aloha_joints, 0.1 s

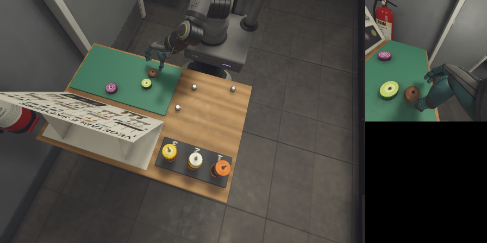R joints -14 -5 -21 135 -55 57 152, 357 -167 66, 35 -17 -92, -44 -90 0, 56, tips 13 5 105, 18 74 106, 3 73 106. Torso joints 448. Base. Camera 771 81 690, -33 -10 -94, -32 95 1
[-0.249, -0.086, -0.373, 2.364, -0.965, 1.000, 2.647, 0.69, 0.013, 0.005, 0.105, 0.018, 0.074, 0.106, 0.003, 0.073, 0.106, 0.448, 0.000, 0.000, 0.000]

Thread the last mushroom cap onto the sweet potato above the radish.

[-0.248, -0.068, -0.376, 2.358, -0.966, 0.987, 2.652, 0.70, 0.013, 0.005, 0.105, 0.018, 0.073, 0.106, 0.003, 0.074, 0.106, 0.448, 0.000, 0.000, 0.000]
